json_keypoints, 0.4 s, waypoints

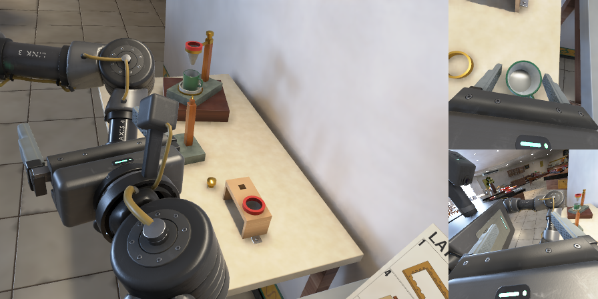R 339 -156 1314, -19 98 -7, 98 19 -5, 110. L 514 -5 836, 64 -5 -77, -8 -100 0, 85. Base. Camera 323 -519 1567, 36 71 -61, 92 -36 13
{"right": {"points": [361.9, -273.0, 1322.3, 274.8, -168.0, 1317.1, 402.3, -143.1, 1310.9]}, "left": {"points": [437.5, 0.8, 928.0, 509.8, -57.5, 835.7, 518.3, 47.2, 836.0]}, "base": [0.0, 0.0, 0.000]}

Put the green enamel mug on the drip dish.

{"right": {"points": [362.1, -272.5, 1322.5, 274.9, -167.6, 1317.2, 402.4, -142.6, 1311.1]}, "left": {"points": [437.3, 0.8, 928.6, 511.3, -37.4, 836.2, 516.5, 27.3, 836.4]}}
